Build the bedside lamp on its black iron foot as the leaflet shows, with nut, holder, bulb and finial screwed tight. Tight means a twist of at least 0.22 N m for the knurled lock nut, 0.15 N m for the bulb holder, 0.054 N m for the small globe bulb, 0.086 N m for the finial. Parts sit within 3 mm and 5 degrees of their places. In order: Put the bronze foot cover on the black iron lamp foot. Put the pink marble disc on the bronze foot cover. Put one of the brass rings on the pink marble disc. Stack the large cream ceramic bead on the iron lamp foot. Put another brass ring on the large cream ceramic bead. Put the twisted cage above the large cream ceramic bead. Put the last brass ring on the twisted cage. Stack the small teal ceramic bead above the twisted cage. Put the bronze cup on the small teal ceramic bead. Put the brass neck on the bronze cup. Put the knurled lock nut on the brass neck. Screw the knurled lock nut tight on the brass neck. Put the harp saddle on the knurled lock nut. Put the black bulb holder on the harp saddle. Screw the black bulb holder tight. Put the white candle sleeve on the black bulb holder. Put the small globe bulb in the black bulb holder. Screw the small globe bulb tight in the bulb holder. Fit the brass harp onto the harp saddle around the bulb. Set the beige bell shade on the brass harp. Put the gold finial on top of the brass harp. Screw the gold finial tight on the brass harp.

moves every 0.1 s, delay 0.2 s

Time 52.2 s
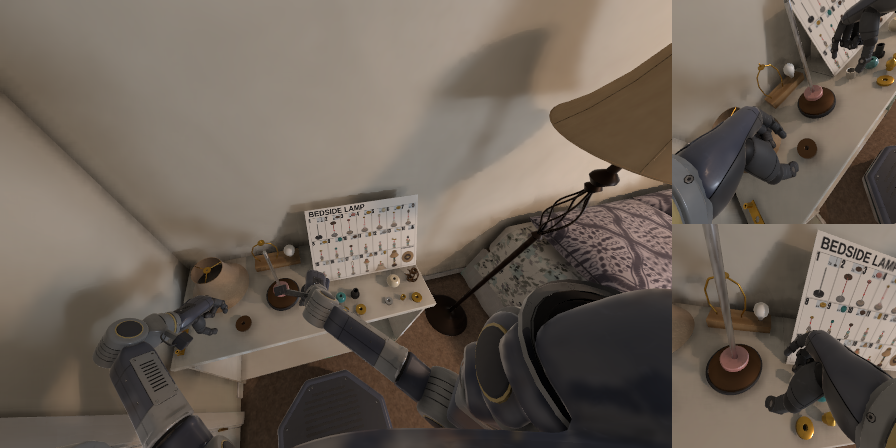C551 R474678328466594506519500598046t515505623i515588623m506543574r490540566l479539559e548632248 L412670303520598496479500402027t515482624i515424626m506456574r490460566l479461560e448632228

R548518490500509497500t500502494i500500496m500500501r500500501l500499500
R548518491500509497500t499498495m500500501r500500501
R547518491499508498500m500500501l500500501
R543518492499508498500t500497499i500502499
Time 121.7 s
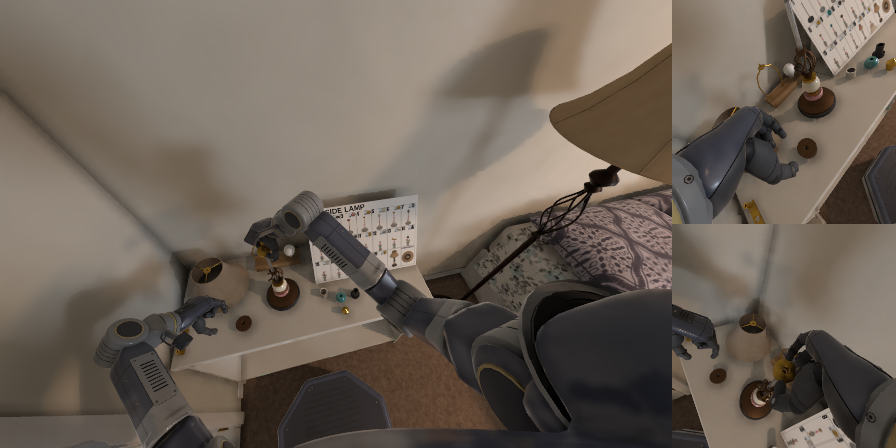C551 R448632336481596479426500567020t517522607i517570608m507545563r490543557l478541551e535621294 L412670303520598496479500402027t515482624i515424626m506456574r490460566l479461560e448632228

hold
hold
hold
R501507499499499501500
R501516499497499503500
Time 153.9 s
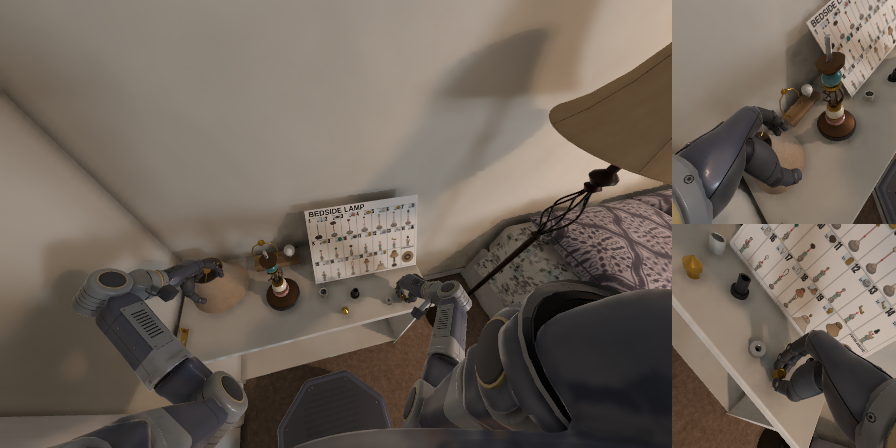C551 R560701333500600500446500584012t515530625i524557626m506558626r490540566l478539560e541632248 L408650320521598496479500402064t515493625i524413626m506414625r490460566l479461560e442630251

R500498499t501510497i499494498r500500497
R500493499r500500497l501500498
R500487499r500500497l500500498
R499479499m499495498r500500497l500500498
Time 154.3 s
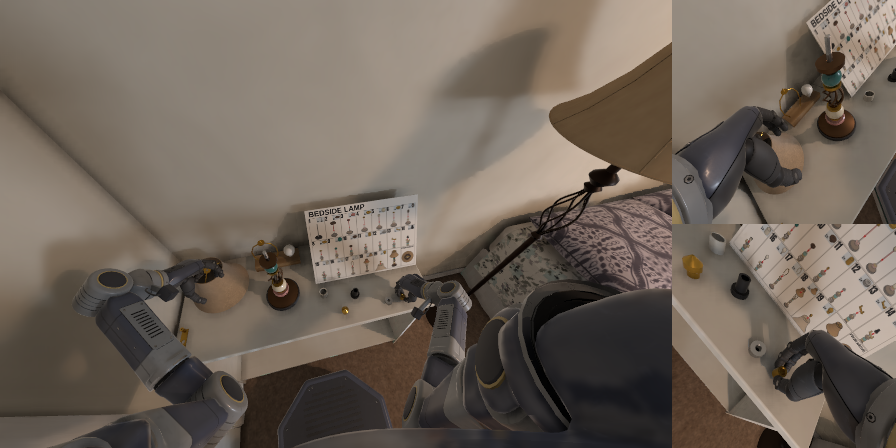C551 R560701333500600500446500584010t515534624i524559625m507559625r490540563l479539557e541632248 L408650320521598496479500402064t515493625i524413626m506414625r490460566l479461560e442630251

R495472499
R482469500500499500500r500501497l500501498
R469469501500498500500
R461471501500497500500
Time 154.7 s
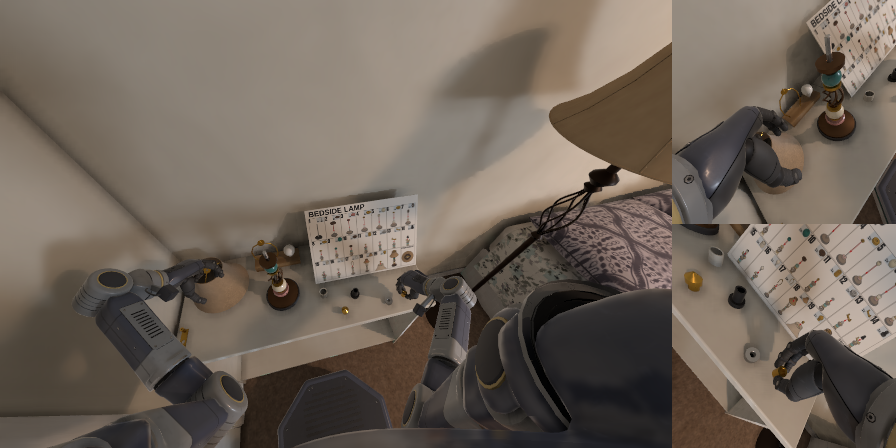C551 R560694333500600500446500584010t515534624i524559625m506559625r490540560l479539555e541631246 L408650320521598496479500402064t515493625i524413626m506414625r490460566l479461560e442630251

R459473501500497500500r499501498l500501498
R458473500500497500500
R457473500500497500500
R457473500500497501500r500502499l500501499
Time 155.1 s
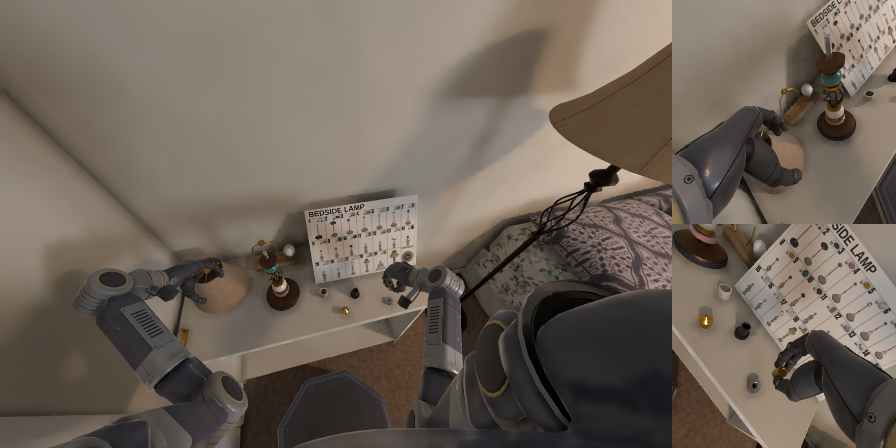C551 R544679334500600500443500582010t515534624i524559625m506559625r490541557l479541553e541630241 L408650320521598496479500402064t515493625i524413626m506414625r490460566l479461560e442630251

R458473501500497501500
R458473501500497500500
R458474501500497500500
R458473501500497501500
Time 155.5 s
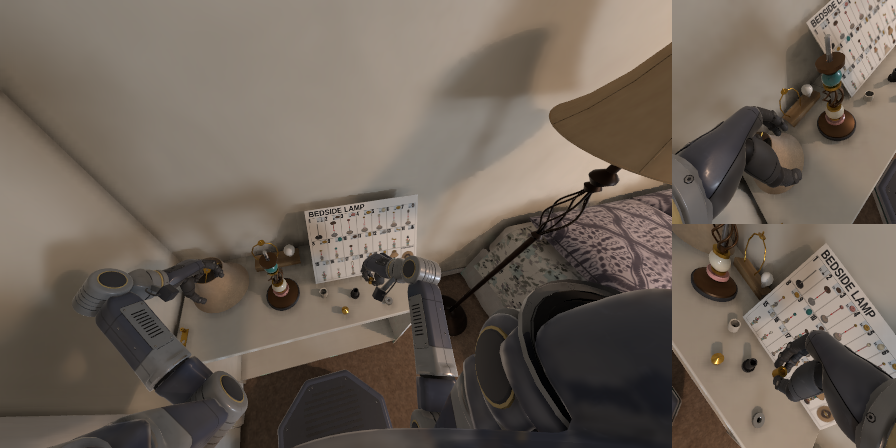C551 R525667334500600500439500579010t515534624i524559625m506559625r490543556l478542551e543631240 L408650320521598496479500402064t515493625i524413626m506414625r490460566l479461560e442630251

R458473501500497501500
R458473501500497500500
R458473501501497500500
R458473500501497501500
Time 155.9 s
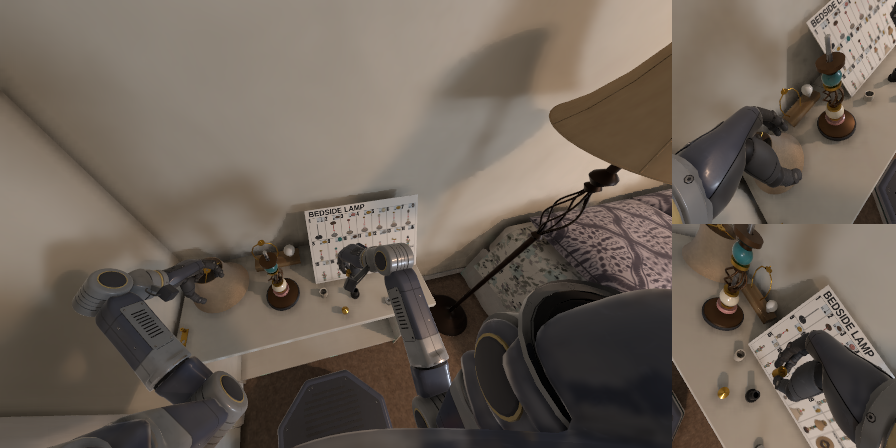C551 R506655335500600500435500576010t515534624i524559625m506559625r490543556l478542551e547632249 L408650320521598496479500402064t515493625i524413626m506414625r490460566l479461560e442630251

R458473500500497501500
R458473501500497500500
R458473501500497500500t500509497i498494498e491489549
R459473500500497501500
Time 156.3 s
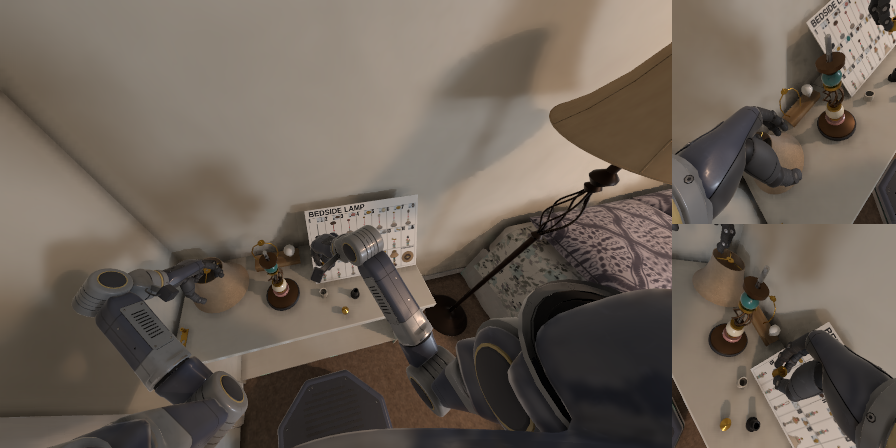C551 R487644336500600500432500573010t515534624i524559625m506559625r490543556l478542551e548632266 L408650320521598496479500402064t515493625i524413626m506414625r490460566l479461560e442630251

R459473501500497501500
R459474500500497501500
R461475500500497500500
R469479500500497500500
